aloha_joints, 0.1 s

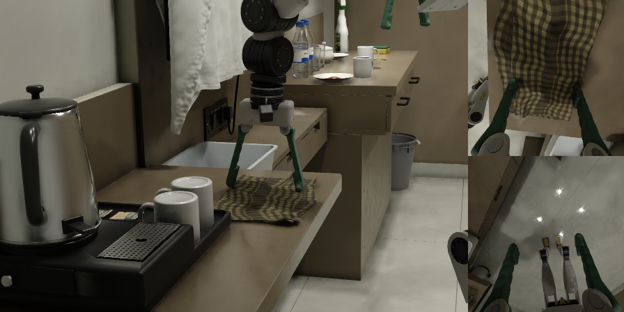R joints 160 -2 -109 94 -67 35 -172, 512 23 1010, 0 0 -100, 0 -100 0, 124. L joints 97 130 -106 111 -47 2 29, 84 730 767, 3 3 -100, 66 75 4, 121. Torso joints 336. Camera -1189 1466 1182, 86 -45 -24, -47 -88 -3
[1.695, 2.267, -1.856, 1.943, -0.821, 0.041, 0.507, 0.97, 2.798, -0.042, -1.903, 1.641, -1.162, 0.602, -3.010, 1.00, 0.336]

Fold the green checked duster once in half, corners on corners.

[1.709, 2.263, -1.853, 1.933, -0.833, 0.040, 0.504, 0.99, 2.803, -0.043, -1.901, 1.640, -1.164, 0.606, -3.011, 1.00, 0.335]
